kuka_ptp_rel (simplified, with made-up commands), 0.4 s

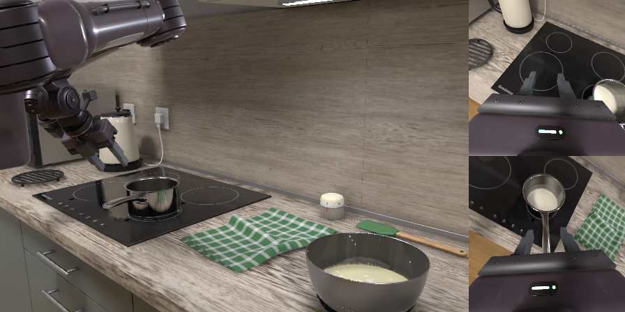R joints 101 -14 -103 101 -79 -32 -9, 405 161 190, 61 17 -77, 52 -82 22, 55. L joints -11 23 37 126 -62 -63 71, 471 457 206, 69 32 -64, 42 -91 0, 44. Torso joints 869. Camera -128 -831 446, 67 71 -22, 72 -69 -3

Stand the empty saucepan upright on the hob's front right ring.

END
